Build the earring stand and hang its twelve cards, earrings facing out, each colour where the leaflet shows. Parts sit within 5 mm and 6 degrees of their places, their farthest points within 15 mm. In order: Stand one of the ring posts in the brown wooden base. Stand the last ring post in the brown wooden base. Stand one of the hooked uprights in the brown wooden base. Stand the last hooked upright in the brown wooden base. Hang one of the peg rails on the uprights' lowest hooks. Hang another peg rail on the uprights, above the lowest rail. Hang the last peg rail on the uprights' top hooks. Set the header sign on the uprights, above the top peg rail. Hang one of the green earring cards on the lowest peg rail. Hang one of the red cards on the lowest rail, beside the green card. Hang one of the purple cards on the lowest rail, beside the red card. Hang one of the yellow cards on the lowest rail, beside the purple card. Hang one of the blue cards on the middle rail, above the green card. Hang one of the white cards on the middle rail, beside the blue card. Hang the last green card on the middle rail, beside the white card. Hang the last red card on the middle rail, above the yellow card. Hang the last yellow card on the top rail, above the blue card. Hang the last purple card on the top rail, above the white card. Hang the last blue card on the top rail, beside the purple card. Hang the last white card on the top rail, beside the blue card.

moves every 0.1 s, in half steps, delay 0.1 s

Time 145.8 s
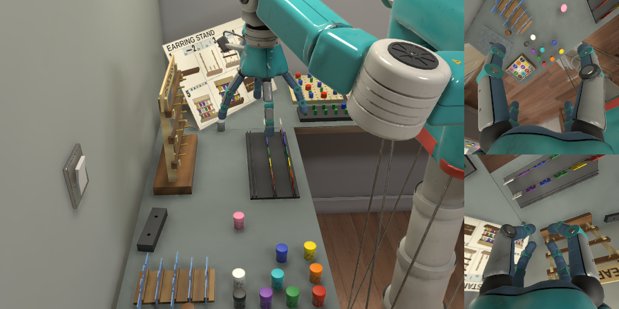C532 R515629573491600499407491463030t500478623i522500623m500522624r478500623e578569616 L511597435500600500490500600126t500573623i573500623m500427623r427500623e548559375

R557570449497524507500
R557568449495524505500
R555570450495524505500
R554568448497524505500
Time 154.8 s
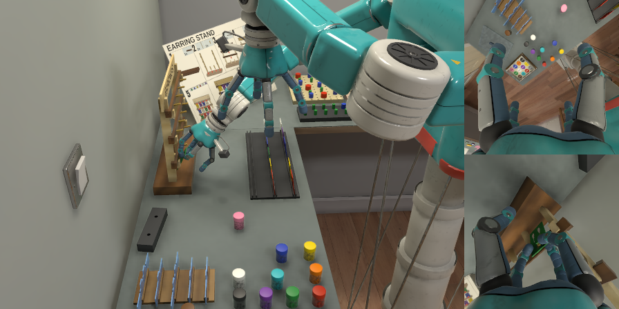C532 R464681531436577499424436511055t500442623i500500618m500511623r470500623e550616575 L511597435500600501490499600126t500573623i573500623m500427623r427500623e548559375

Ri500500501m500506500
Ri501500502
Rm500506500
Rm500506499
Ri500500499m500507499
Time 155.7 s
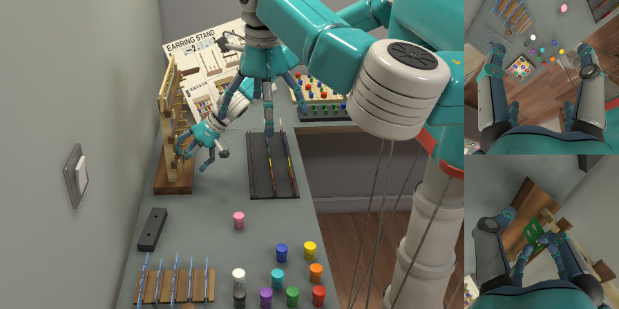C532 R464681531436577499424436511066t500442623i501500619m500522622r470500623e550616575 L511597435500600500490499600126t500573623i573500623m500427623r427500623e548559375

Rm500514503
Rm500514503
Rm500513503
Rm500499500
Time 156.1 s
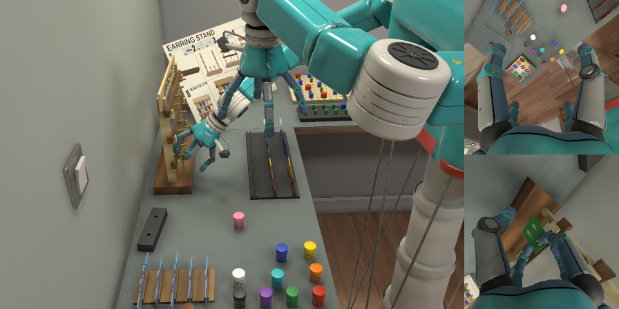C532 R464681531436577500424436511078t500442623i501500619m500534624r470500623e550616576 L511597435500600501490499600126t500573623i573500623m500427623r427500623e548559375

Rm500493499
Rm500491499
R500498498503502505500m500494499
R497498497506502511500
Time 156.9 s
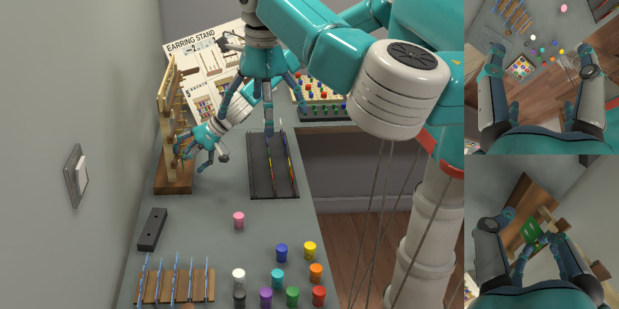C532 R463681530430571505430430509073t500442623i501500619m500529623r470500623e551618574 L511597435500600500490500600126t500573623i573500623m500427623r427500623e548559375

R498498498507504513500
R498496498504502511500
R500496498
hold
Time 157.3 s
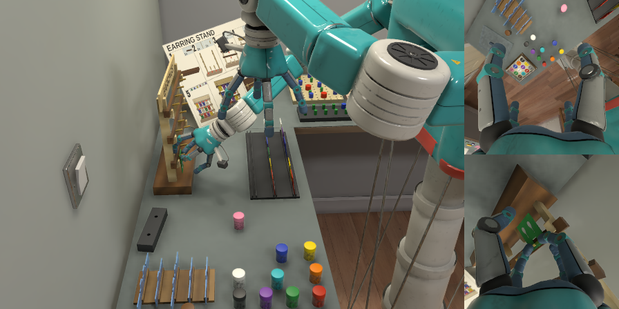C532 R462681530423564509437423507072t500442623i501500619m500528623r470500623e552621571 L511597435500600501490499600126t500573623i573500623m500427623r427500623e548559375

hold
R519494502500502500500
R539490502e514500526
R564482503e523500540
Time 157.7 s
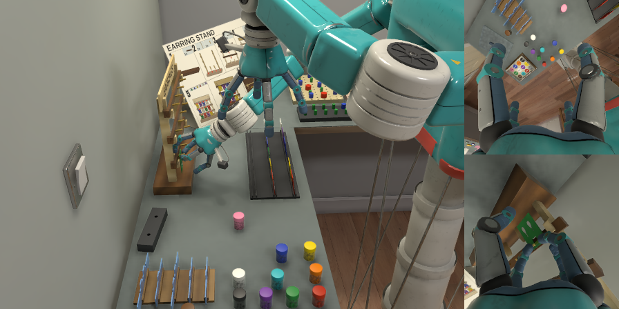C532 R463681530423563510437422507072t500442623i501500619m500528623r470500623e553621572 L511597435500600501490499600126t500573623i573500623m500427623r427500623e548559375

R580476499e528500547
R593476495500500492500
R598478487499500484500
R598480481497498478500
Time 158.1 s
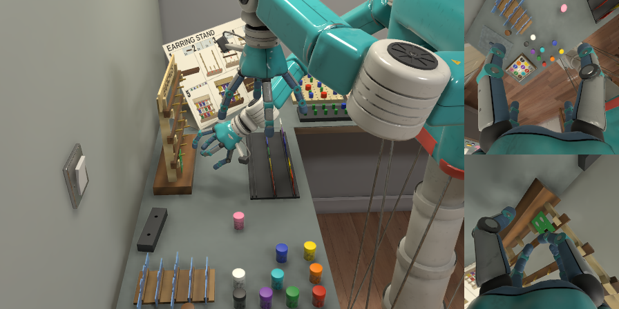C532 R479677529424564510436424508072t500442623i501500619m500528623r470500623e558621581 L511597435500600500490500600126t500573623i573500623m500427623r427500623e548559375

R599484477498498472500
R599484475498498470500e504494511
R597486475497498468500e502494508
R597486473497498468500e502502502
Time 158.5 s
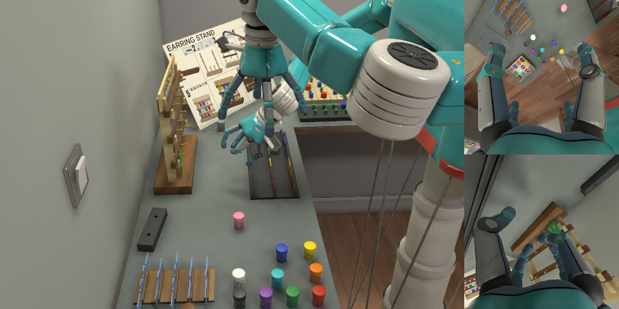C532 R500673525438578508423437508072t500442623i501500619m500528623r470500623e562621586 L511597435500600500490500600126t500573623i573500623m500427623r427500623e548559375

R597486473497500468500e505508497
R599486473498500470500e505510493
R597488473496498470500e504512491
R595496476496498470500
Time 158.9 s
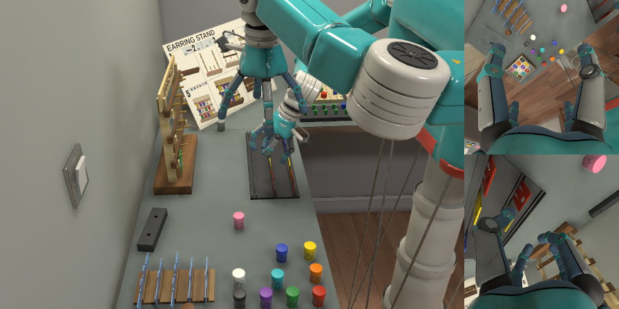C532 R521671519457590505410457509072t500442623i501500619m500528623r470500623e562622586 L511597435500600501490499600126t500573623i573500623m500427623r427500623e548559375

R588506479498498472500
R568528482499500478500
R546548486499500484500
R525550493
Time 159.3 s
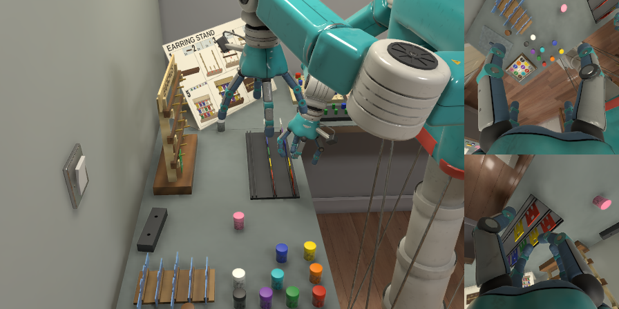C532 R539673514475597503403475509072t500442623i501500619m500528623r470500623e565626583 L511597435500600500490500600126t500573623i573500623m500427623r427500623e548559375

R510540498
R502524500
hold
hold
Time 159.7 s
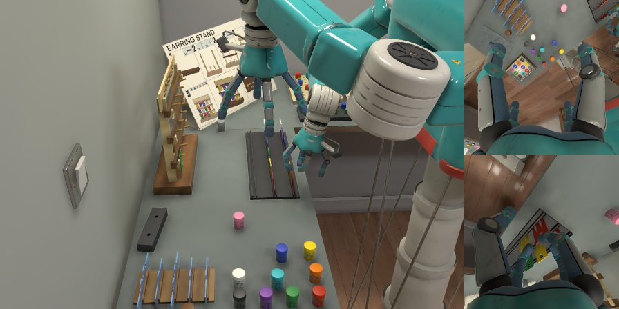C532 R543682513479598502403479508072t500442623i501500619m500528623r470500623e568630583 L511597435500600500490500600126t500573623i573500623m500427623r427500623e548559375

hold
R498502502499500494500
R494508501499500486500
R490512502501500484500
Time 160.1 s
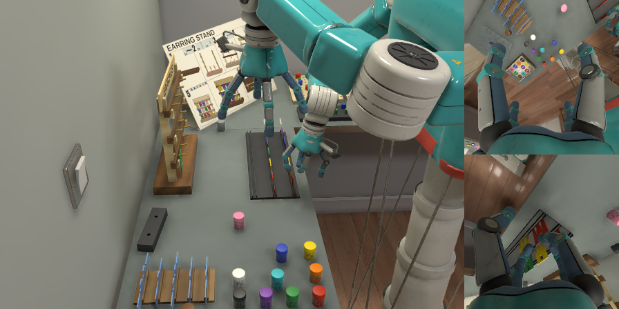C532 R542683513482598502402482509072t500442623i501500619m500528623r470500623e568630583 L511597435500600500490499600126t500573623i573500623m500427623r427500623e548559375

R490514502501500484500
R492516502499500488500
R496516501499500494500
R500512500
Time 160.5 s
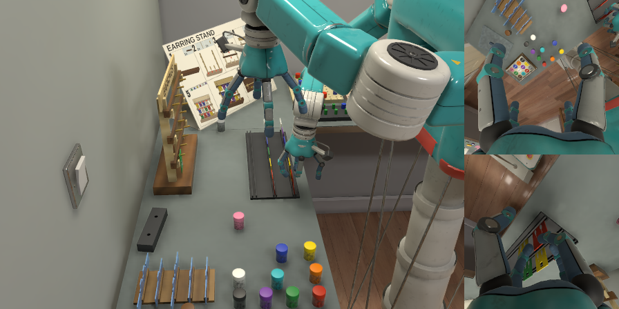C532 R541687513492600502401492509072t500442623i501500619m500528623r470500623e567630581 L511597435500600501490499600126t500573623i573500623m500427623r427500623e548559375

R502506500499500504500
R502500500499500506500
R504498501499500506500
R504498501501500504500
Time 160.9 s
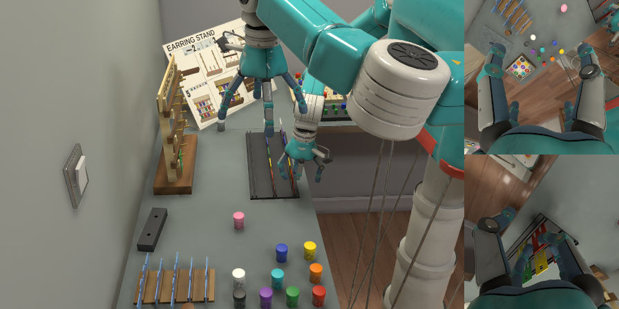C532 R541689513490599501401490509072t500442623i501500619m500528623r470500623e568630581 L511597435500600500490499600126t500573623i573500623m500427623r427500623e548559375

hold
hold
R500498500m500492500
Rm500494501
Rm500494501
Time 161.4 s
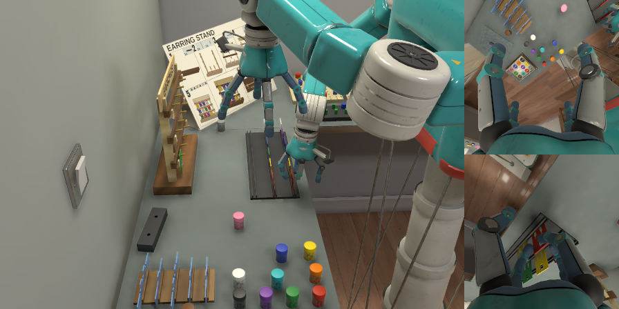C532 R541689514489599502401489509071t500442623i501500619m500527624r470500623e568630581 L511597435500600501490499600126t500573623i573500623m500427623r427500623e548559375

Rm500494501
Rm500493500
Rm500492499
Rm500492498
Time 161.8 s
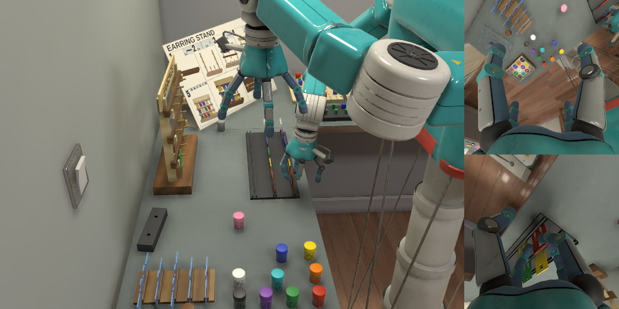C532 R541689514489599502401489508063t500442623i501500619m500519625r470500623e568630581 L511597435500600500490499600126t500573623i573500623m500427623r427500623e548559375

hold
hold
Rm500497499
Rm500496499
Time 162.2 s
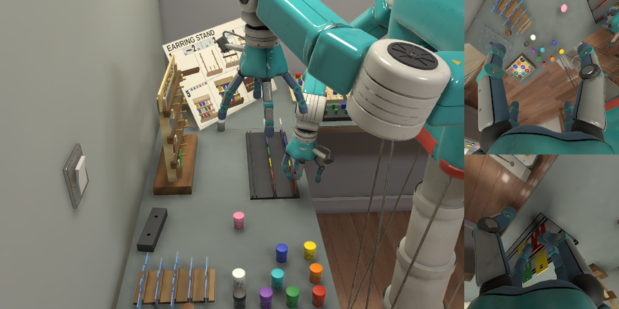C532 R541689514489599502401489508057t500442623i501500619m500513623r470500623e568630581 L511597435500600501490499600126t500573623i573500623m500427623r427500623e548559375

Rm500494499
Ri501500499m500493499
Rm500493498
hold
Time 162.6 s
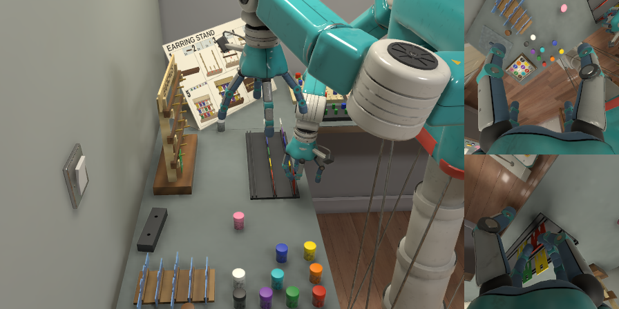C532 R541689514489599502401489508056t500442623i501500619m500512624r470500623e568630581 L511597435500600500490499600126t500573623i573500623m500427623r427500623e548559375

Rm500494496
R502494500e495494503
R502478502
R502456502
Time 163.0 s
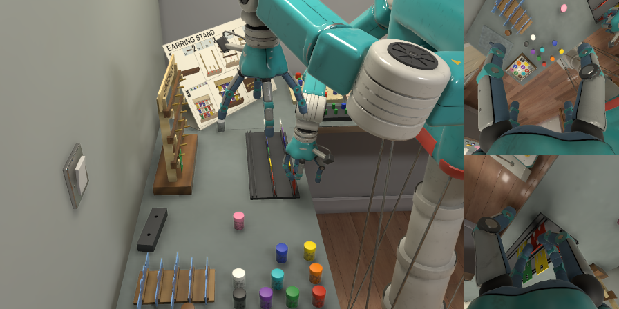C532 R541689513489599502401489509055t500442623i501500618m500511623r470500623e568630582 L511597435500600500490500600126t500573623i573500623m500427623r427500623e548559375

R500428500
R495412503500500502500
R471420516500500510500
R445442532500500518500
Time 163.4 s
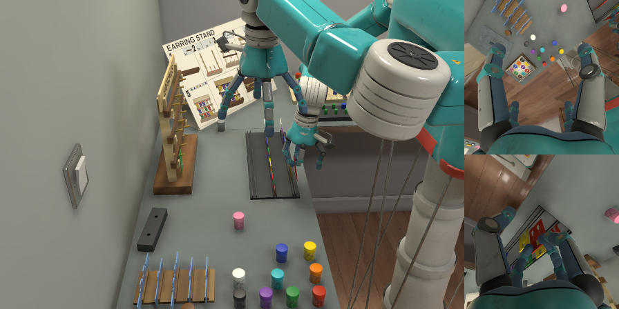C532 R539673514487599501401487508055t500442623i501500617m500511623r470500623e563624584 L511597435500600501490499600126t500573623i573500623m500427623r427500623e548559375

R425474542501500524500
R414500547500500527500
R408514548500502527500e509478531
R408516548500502529500e509482525
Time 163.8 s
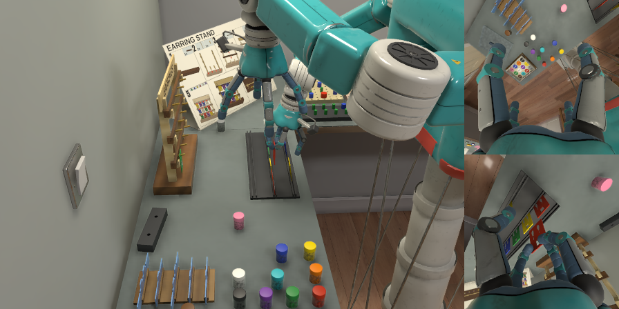C532 R522669523470595502405470509055t500442623i501500617m500511623r470500623e563618591 L511597435500600501490499600126t500573623i573500623m500427623r427500623e548559375

R408516548500500531500e510488520
R410516550500500529500
R410516550500502529500
R408514548500502529500
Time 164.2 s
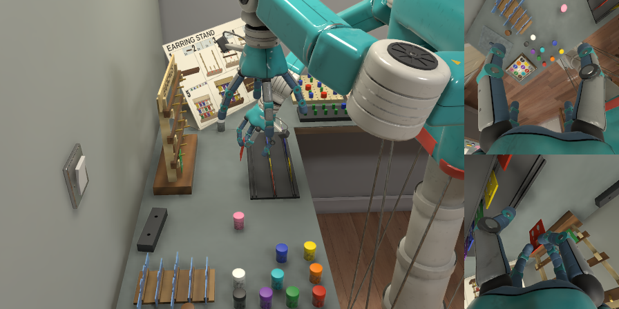C532 R502673534451587502413451509055t500442623i501500617m500511623r470500623e565617594 L511597435500600501490499600126t500573623i573500623m500427623r427500623e548559375

R411514541499500525500
R413514533498500521500
R417514524499500515500e477502476
R425512514500500510500e469498470
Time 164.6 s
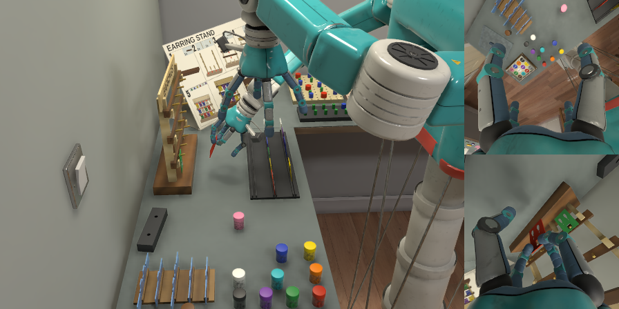C532 R484677542438579502422438510055t500442623i501500617m500511623r470500623e565618593 L511597435500600500490499600126t500573623i573500623m500427623r427500623e548559375

R438508507
R455506501
R475502499
hold
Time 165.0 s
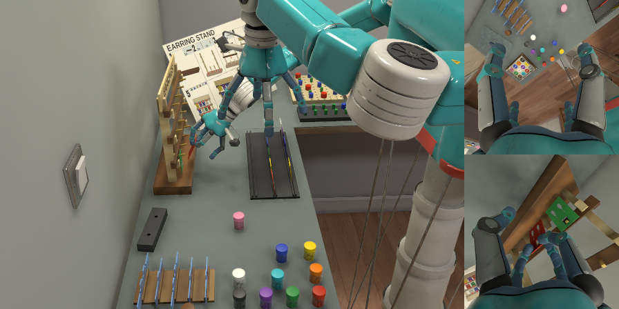C532 R470680544435576502425435510055t500442623i501500617m500511623r470500623e559617586 L511597435500600501490499600126t500573623i573500623m500427623r427500623e548559375

hold
hold
hold
R500496502501502504500
R498496502501502506500
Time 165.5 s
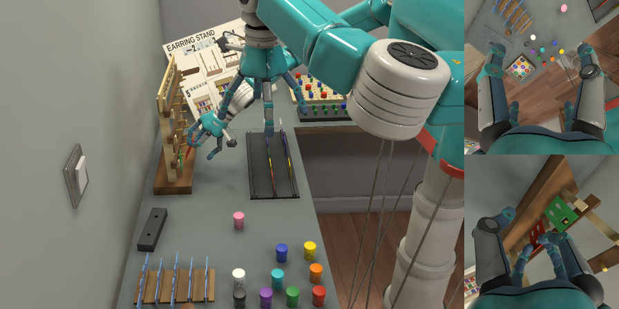C532 R469680544435576502425435510055t500442623i501500617m500511623r470500623e558617585 L511597435500600500490500600126t500573623i573500623m500427623r427500623e548559375

R496496501503502505500
R492496502503504505500
R490498500
R488500501
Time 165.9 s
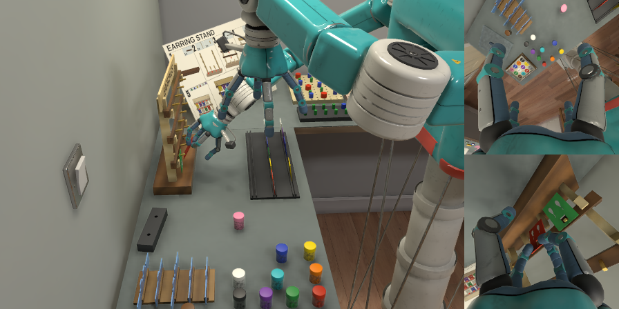C532 R468680544432573505427432510055t500442623i501500617m500511623r470500623e558619584 L511597435500600500490500600126t500573623i573500623m500427623r427500623e548559375

R488500501
R488500501
hold
hold
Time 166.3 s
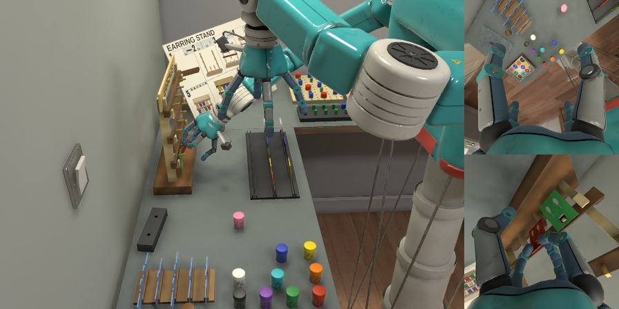C532 R465680545432573505428432510055t500442623i501500617m500511623r470500623e557619582 L511597435500600500490500600126t500573623i573500623m500427623r427500623e548559375

R502496500
hold
Ri500500502m500506500
Ri498500501
Ri497500501m500506500
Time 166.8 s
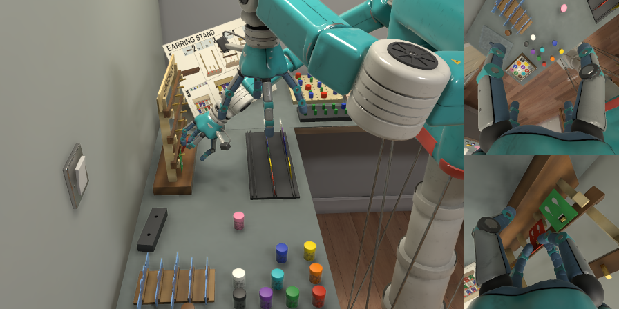C532 R465680544432573505428432510057t500442623i501500618m500513623r470500623e557619582 L511597435500600501490499600126t500573623i573500623m500427623r427500623e548559375

Ri499500500m500506499
Rm500506499
Ri501500500m500507500
Rm500509501
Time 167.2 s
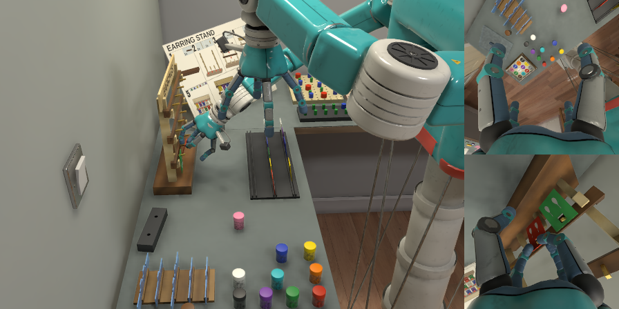C532 R465680544432573505428432510064t500442623i499500619m500520622r470500623e557619582 L511597435500600500490500600126t500573623i573500623m500427623r427500623e548559375

Ri501500500
hold
hold
hold
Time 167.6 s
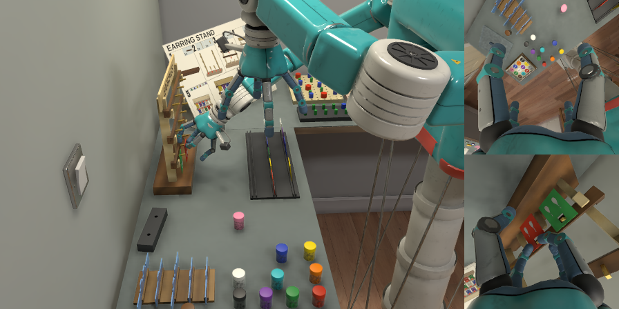C532 R465680544432573505428432510071t500442623i500500619m500527623r470500623e557619582 L511597435500600500490500600126t500573623i573500623m500427623r427500623e548559375

R498498500501502506500m500501500
R496500499504504511500
R497500497505504513500
R497498497505506513500
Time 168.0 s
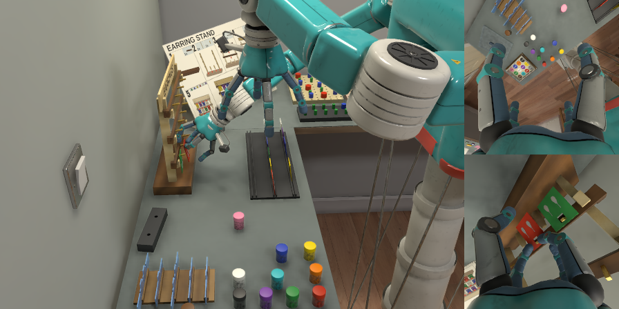C532 R464681544428569508431428510072t500442623i500500619m500528623r470500623e557620581 L511597435500600500490500600126t500573623i573500623m500427623r427500623e548559375

R496498499505506513500
R497500497504504511500
hold
hold
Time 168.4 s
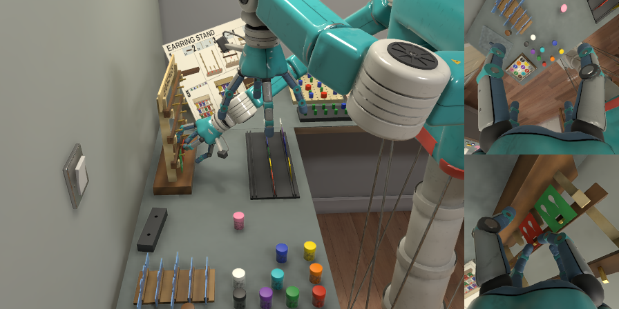C532 R463681544423563513438422510072t500442623i500500619m500528623r470500623e558624578 L511597435500600500490500600126t500573623i573500623m500427623r427500623e548559375

hold
R520492500
R543488499502502502500
R568482502502502500500e533502542
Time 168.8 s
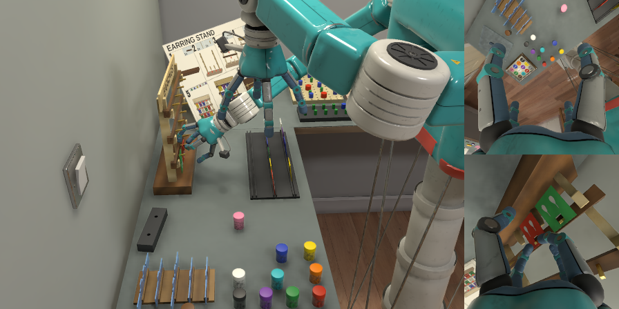C532 R465680544423562513438422510072t500442623i500500619m500528623r470500623e559624579 L511597435500600501490499600126t500573623i573500623m500427623r427500623e548559375

R587474504500500498500e540494555
R597476516498498490500
R598480528498498482500
R596484539497498474500
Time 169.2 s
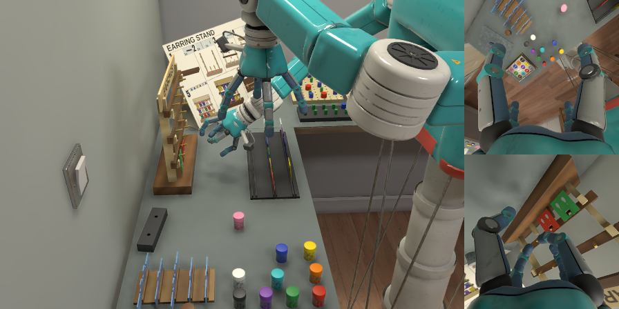C532 R483676546426566513435425510072t500442623i500500619m500528623r470500623e568623590 L511597435500600501490499600126t500573623i573500623m500427623r427500623e548559375

R595486545496498470500
R594486548496496470500e538444563
R594486548498496470500e538436562
R594488548498496470500e540436553
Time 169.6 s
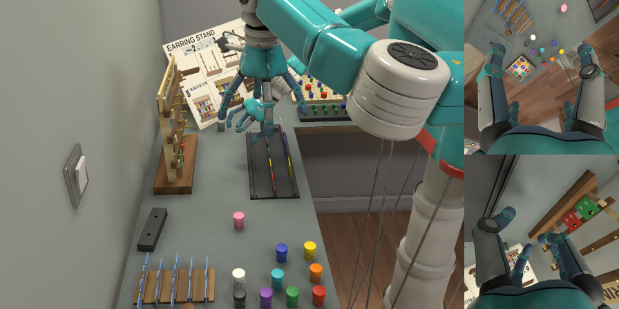C532 R506673557443582509419442510072t500442623i500500619m500528623r470500623e579610607 L511597435500600500490500600126t500573623i573500623m500427623r427500623e548559375

R592488548496498470500e543432548
R592488548496498470500
R592488548496498470500
R590492546496498470500
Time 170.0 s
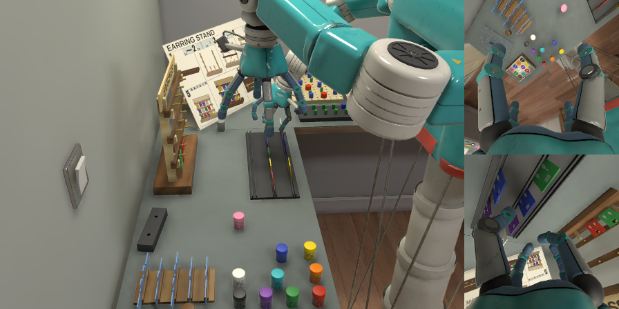C532 R524671566460591506409459510072t500442623i500500619m500528623r470500623e586599615 L511597435500600500490500600126t500573623i573500623m500427623r427500623e548559375

R585502543496498472500
R567526535497498478500
R546550525499498484500
R525554513
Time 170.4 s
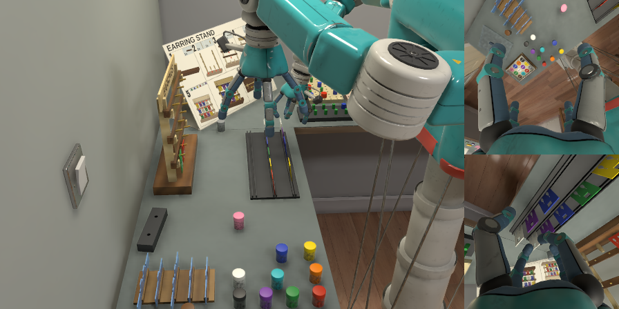C532 R540675574477597503403476509072t500442623i500500619m500528623r470500623e594587620 L511597435500600501490499600126t500573623i573500623m500427623r427500623e548559375

R509544504
R502524502500500500500
hold
hold
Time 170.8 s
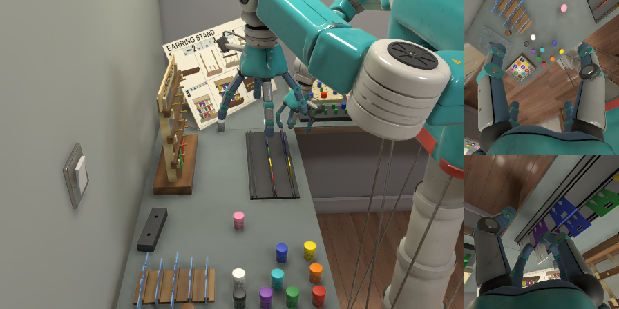C532 R543683575479598502403479509072t500442623i500500619m500528623r470500623e595592619 L511597435500600501490499600126t500573623i573500623m500427623r427500623e548559375

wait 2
R496502501499500494500
R492508502499500488500
R488514502501500484500
R488514502500498482500
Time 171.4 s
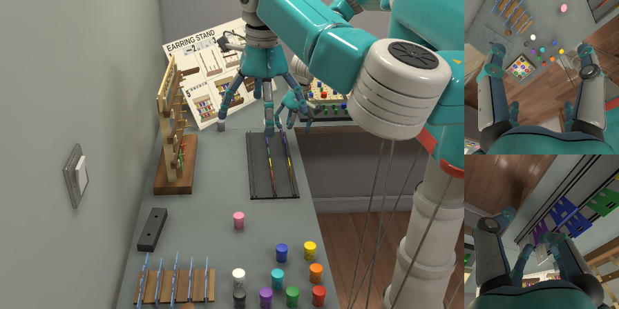C532 R542684575483599502402483509072t500442623i500500619m500528623r470500623e593593619 L511597435500600500490499600126t500573623i573500623m500427623r427500623e548559375

R492516502499498486500
R496518501
R500512502500500500500
R504504501499500504500
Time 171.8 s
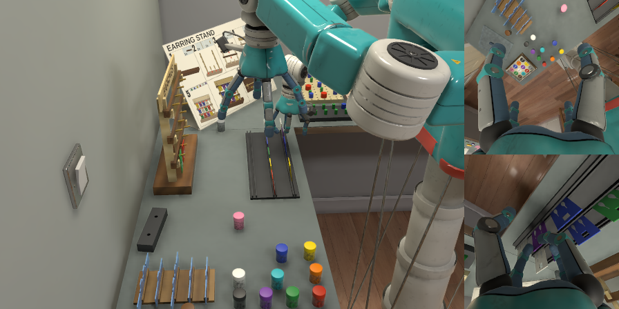C532 R540688575493600502401493508072t500442623i500500619m500528623r470500623e589597617 L511597435500600501490499600126t500573623i573500623m500427623r427500623e548559375

R504500501500500508500
hold
R502498500501500504500
hold
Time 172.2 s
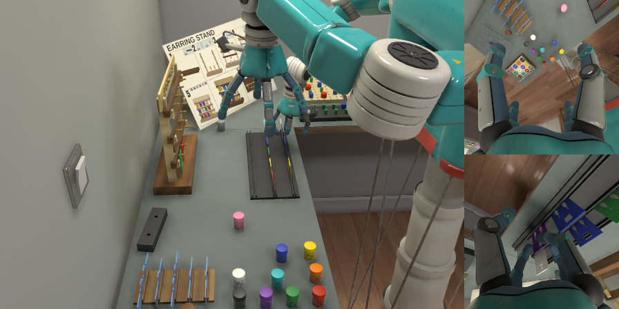C532 R540689576489599502401489508072t500442623i500500619m500528623r470500623e591597617 L511597435500600500490500600126t500573623i573500623m500427623r427500623e548559375

hold
hold
Rm500494501
hold
Rm500494501
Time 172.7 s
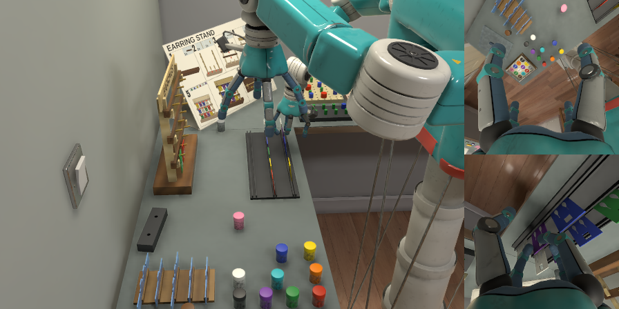C532 R540689576488599502401488508070t500442623i500500619m500526624r470500623e591597617 L511597435500600500490500600126t500573623i573500623m500427623r427500623e548559375

Rm500493501
Rm500493500
Rm500492499
Rm500492498
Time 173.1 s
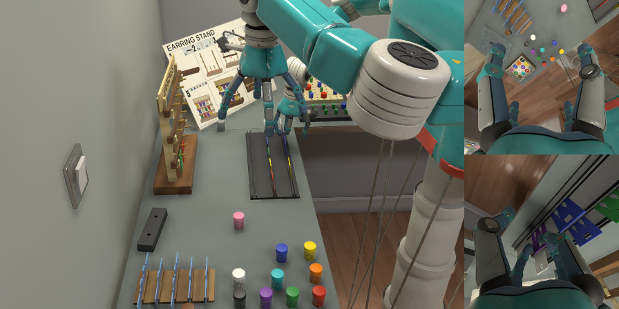C532 R540689576488599502401488508062t500442623i500500619m500518625r470500623e591597617 L511597435500600500490500600126t500573623i573500623m500427623r427500623e548559375

hold
Rm500496499
hold
Ri501500500m500496499
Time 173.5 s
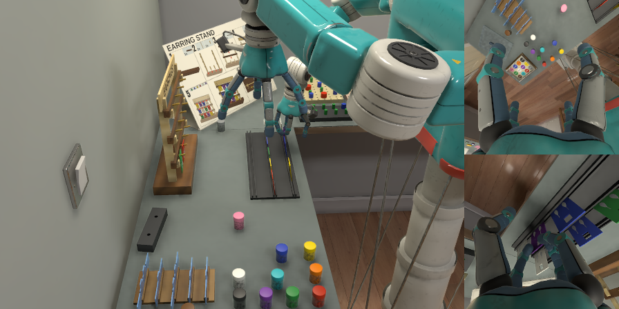C532 R540689576488599502401488508057t500442623i500500619m500513624r470500623e591597617 L511597435500600500490500600126t500573623i573500623m500427623r427500623e548559375

Rm500495499
Rm500494498
Ri502500501m500493498
hold
